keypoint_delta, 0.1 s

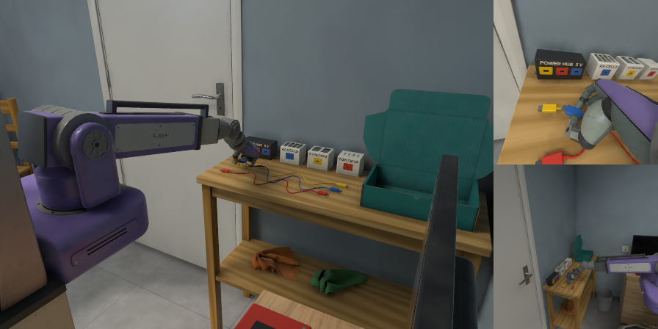R -18 505 1254, -22 91 36, 88 2 48, 0, tips 18 33 105, 19 61 105, 7 33 71, -8 29 64, -17 31 57. Base. Camera 531, 0 38 93, 100 1 0

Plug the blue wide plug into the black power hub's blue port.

R503500505508499508519500505t500505497i502492495m500500499r500500498l501500500 B500500500
